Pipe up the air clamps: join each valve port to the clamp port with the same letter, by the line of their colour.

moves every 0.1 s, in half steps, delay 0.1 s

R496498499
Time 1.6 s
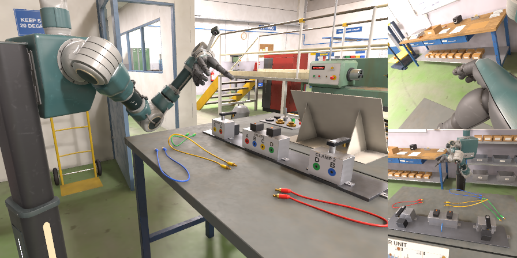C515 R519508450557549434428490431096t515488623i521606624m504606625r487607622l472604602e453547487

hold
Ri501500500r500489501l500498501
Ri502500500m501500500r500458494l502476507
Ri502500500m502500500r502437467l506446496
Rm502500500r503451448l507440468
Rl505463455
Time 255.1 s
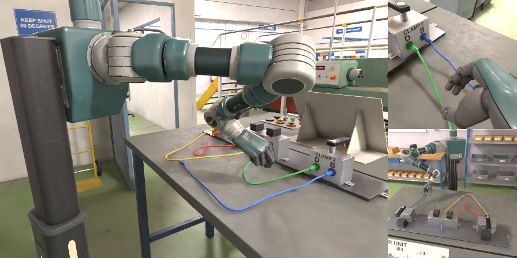C515 R555580444532589533573500432025t515527624i524567625m506567625r490540566l479539560e545500379

B498501535
B497501552
B497501563
B497502569
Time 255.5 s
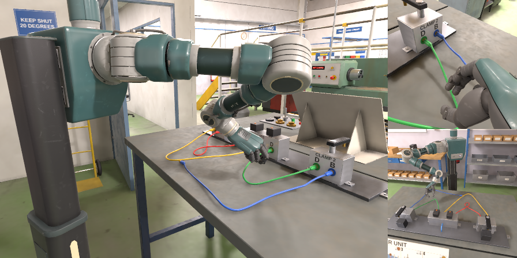C515 R550580458528589537580500440025t515527624i524567625m506567625r490540566l479539560e548500395

B497502568
B497502561
B498501548
B499501532
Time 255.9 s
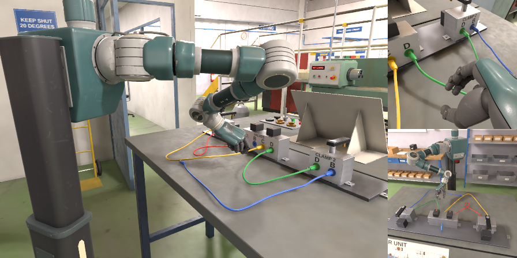C515 R540580479521589541589500454025t515527624i524567625m506567625r490540566l479539560e548500413

B499500514
R498500499
hold
hold
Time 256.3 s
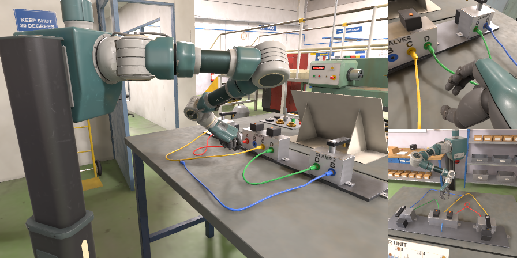C515 R535580485519589542592500460025t515527624i524567625m506567625r490540566l479539560e548500420

hold
hold
R470502498496488501500
R439504495491478504500
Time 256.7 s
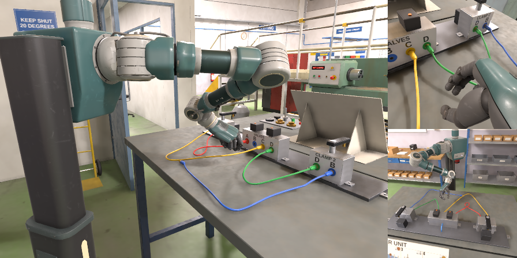C515 R536580485519589542591500460025t515527624i524567625m506567625r490540566l479539560e548500420

R414506494486470504500
R407508497484466504500
R403510497482462503500
R403510497483462501500e487508561
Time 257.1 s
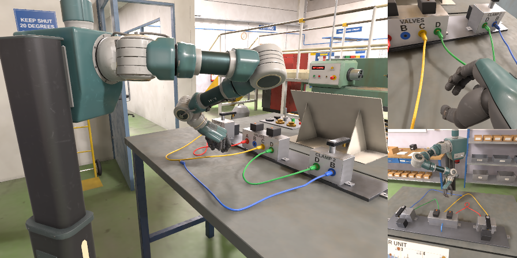C515 R518582484507593535598500481025t515527624i524567625m506567625r490540566l479539560e546503430

R404510495483464501500e480510569
R405510496483466501500e475512572
R416508495485470500500
R433506495490476499500
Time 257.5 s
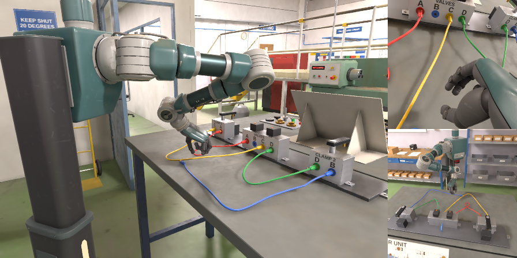C515 R501584484499597526600500504025t515527624i524567625m506567625r490540566l479539560e542505442

R461502497494486498500
hold
hold
hold
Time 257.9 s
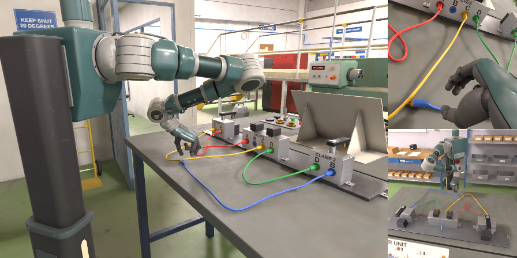C515 R492585483497598521599499515025t515527624i524567625m506567625r490540566l479539560e539507449

hold
R494506507494490500500t500501500i500499500m500499500
R492514514488480499500t500504499i500497499m500498499
R491518518485474496500t500501500i500499500m500499500
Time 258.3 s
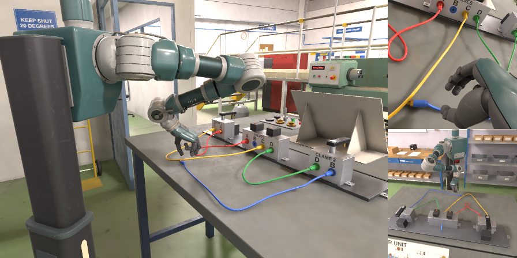C515 R492585484497598519598500518024t515527624i524567625m506567625r490540566l479539560e539506449

R489520518485472494500t500505499i500497499m500497499
R489520518483470493500t501512497i499494499m500494498r500500497l500500498
R489522518483470493500t500498501i500501501m500501501r500501500l500501500
R491528516485476494500i500503501
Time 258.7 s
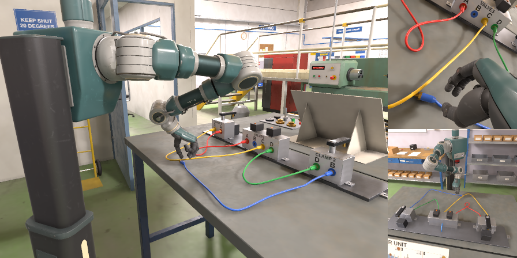C515 R490590487497600507593500537014t515534623i523562624m506563624r490540565l479539559e537505454

R490534514489482495500l500500501
R488536511495490496500m500501500
R488532511t500503500i500497500m500497500
R487522515t500506500i500495500m500495500
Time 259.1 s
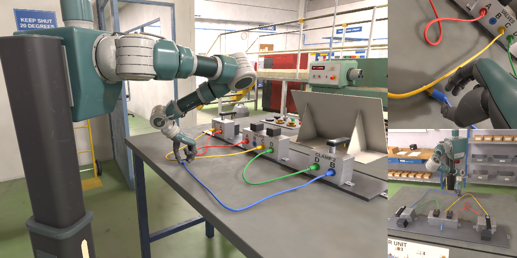C515 R489596490501600498587500549022t515528624i523565625m506566625r490541566l479539560e534506459

R487512517i500495500m500495500
R488508511t500505500i500495500m500495500
Rt502505500i500495500m500495500
Rt503500500i500499500m500499500
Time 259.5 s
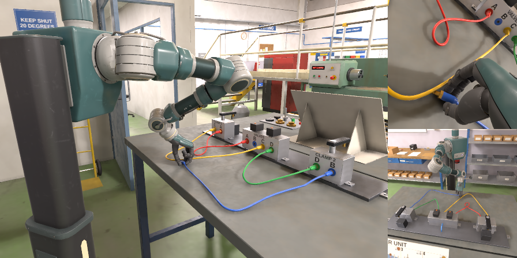C515 R488599493501600498587500549011t512534624i523560625m506560625r490541566l479539560e531508461

Rt504511497i499496498m500496498r500500499l500500499
R496506499t505521492i499492496m499492495r500500497l500500497
Rt506528488i498488495m499488494l501500497
R500504500500500500500t506526489r499500497
